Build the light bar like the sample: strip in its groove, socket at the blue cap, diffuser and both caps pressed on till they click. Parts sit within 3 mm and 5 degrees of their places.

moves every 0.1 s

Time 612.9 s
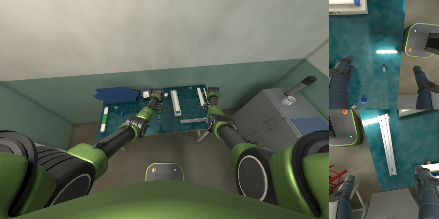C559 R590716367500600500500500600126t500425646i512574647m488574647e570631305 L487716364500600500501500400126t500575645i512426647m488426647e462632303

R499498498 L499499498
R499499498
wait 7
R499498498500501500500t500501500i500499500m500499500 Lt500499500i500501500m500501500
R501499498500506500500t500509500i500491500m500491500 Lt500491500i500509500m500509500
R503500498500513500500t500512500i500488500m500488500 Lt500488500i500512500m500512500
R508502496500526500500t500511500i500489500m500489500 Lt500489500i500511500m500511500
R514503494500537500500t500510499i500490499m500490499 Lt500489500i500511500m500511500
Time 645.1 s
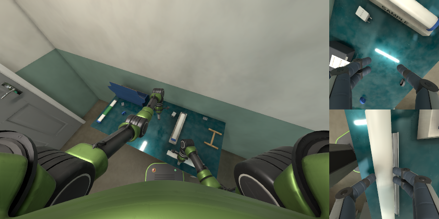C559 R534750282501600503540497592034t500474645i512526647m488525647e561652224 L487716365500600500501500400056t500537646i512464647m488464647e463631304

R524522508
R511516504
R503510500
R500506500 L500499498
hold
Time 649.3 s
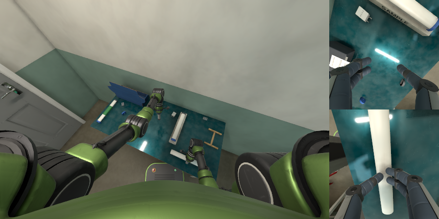C559 R548752281500600500539500592003t500491646i512511647m488511647e554652222 L487716365500600500501500400056t500537646i512464647m488464647e463631304

Rt500505500i500495500m500494500
Ri500494500m500494500
R500500499t500502499i500499499m500499499
R500501499t500505497i500496498m500496498
R500503499501500500500t500508496i500494497m500494497
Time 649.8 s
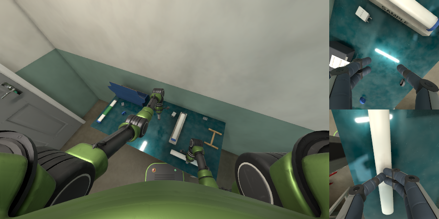C559 R548752280500600500539500592000t500496645i512506646m488506646e554652223 L487716365500600500501500400056t500537646i512464647m488464647e463631304

R500506499t500512494i500490496m500490496
R500508499t500505498i500496499m500495498
R500509499t500501500i500499500m500499500
R500511499t500505498i500497499m500496499
R500513499t500509496i500493497m500492497
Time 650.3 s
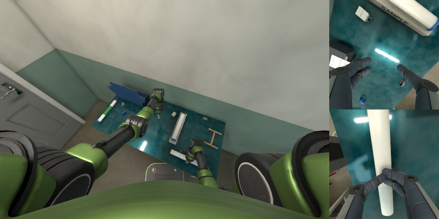C559 R548753281500600501539499592000t500497644i512504645m488504645e555652224 L488716365500600500501500400056t500537646i512464647m488464647e463631305

Rt500510495
hold
hold
Rt500510496m500492497
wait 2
R500504498t500506497i500496498m500495498 L494505495500494500500
R500495498t500490502i500511502m500510502 L485511489500487501500
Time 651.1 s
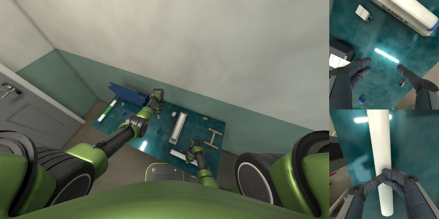C559 R548753281500600501539499592000t500497643i512504645m488504645e554652224 L487716365500600500502500400056t500537646i512464647m488464647e463632305

R500485498t500471503i500527502m500527502 L469521478501474501500
R500476499t500467502i500528502m500528502 L455528468501462501500
R499479498t500474500i500524500m500524500 L443533459500454501500
L437534455500450500500
R499496498t500495500 L435533454500448499500
